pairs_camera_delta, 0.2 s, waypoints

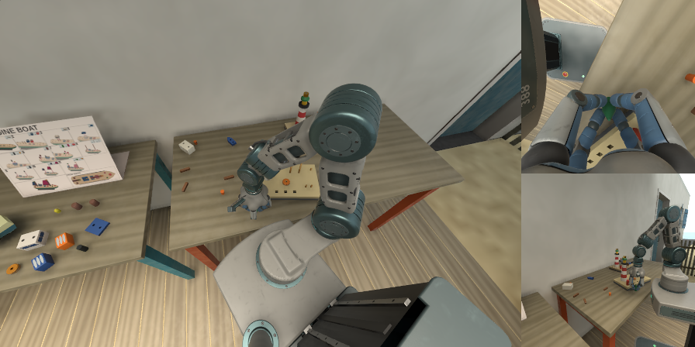R -24 140 743, -1 58 81, 4 -81 58, 18, tips 0 -16 157, 18 0 157, 0 21 157, -20 0 157. Base. Head -35 54. Camera 753, 0 -58 -81

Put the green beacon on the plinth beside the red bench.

position x=+53 y=-32 z=+6 rotation rx=+0.0 ry=+1.6 rz=+1.3 grip=-15 thumb thumb_x=+0 thumb_y=+10 thumb_z=-5 index index_x=-13 index_y=+0 index_z=-6 middle middle_x=+0 middle_y=-16 middle_z=-8 ring ring_x=+15 ring_y=+0 ring_z=-7 | base forward=+0 left=+0 turn_left=+0.0
